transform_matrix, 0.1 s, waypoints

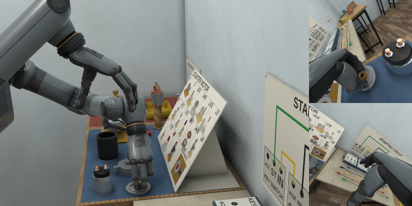R 501 -220 1187, 0 0 -100, 100 0 0, 96, tips 17 -13 122, 29 106 123, 6 107 125, -18 107 121. L 532 -16 879, 0 -1 -100, -29 96 -1, 28, tips 16 -24 123, 25 -69 125, 6 -69 125, -13 -40 67. Base. Camera 675 -1080 1461, -7 95 -31, 100 6 -5
right matrix: 0.000 1.000 0.001 0.501 1.000 0.000 0.000 -0.220 0.000 0.001 -1.000 1.187; gripper: 0.096; thumb: 0.017 -0.013 0.122; index: 0.029 0.106 0.123; middle: 0.006 0.107 0.125; ring: -0.018 0.107 0.121
left matrix: -0.958 -0.288 0.001 0.532 -0.288 0.958 -0.007 -0.016 0.001 -0.007 -1.000 0.879; gripper: 0.028; thumb: 0.016 -0.024 0.123; index: 0.025 -0.069 0.125; middle: 0.006 -0.069 0.125; ring: -0.013 -0.040 0.067
base: 0.000 0.000 0.000

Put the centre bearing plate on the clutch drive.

right matrix: 0.000 1.000 0.000 0.502 1.000 0.000 0.000 -0.220 0.000 0.000 -1.000 1.186
left matrix: -0.958 -0.287 -0.002 0.532 -0.287 0.958 -0.003 -0.016 0.003 -0.003 -1.000 0.877; gripper: 0.020; thumb: 0.018 -0.024 0.123; index: 0.025 -0.060 0.125; middle: 0.006 -0.060 0.125; ring: -0.013 -0.041 0.067
